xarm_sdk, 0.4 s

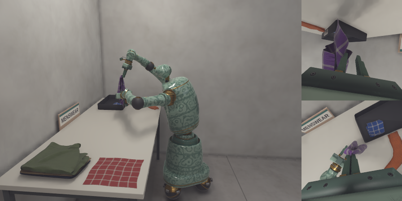R 574 40 1139, 35 3 -94, -12 -99 -8, 2. L 619 82 945, 60 -72 -35, 79 61 11, 25. Base. Camera 18 2002 1436, 15 -96 -25, -99 -15 0
right.set_servo_cartesian([573.7, 40.4, 1139.4, -174.9, -20.1, -8.9])
right.set_gripper_position(14)
left.set_servo_cartesian([618.9, 82.2, 945.0, 163.2, 68.6, 112.1])
left.set_gripper_position(192)
base.move(0.0, 0.0, 0.0)

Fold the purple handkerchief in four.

right.set_gripper_position(6)
left.set_servo_cartesian([622.2, 84.2, 945.7, 156.5, 67.7, 98.7])
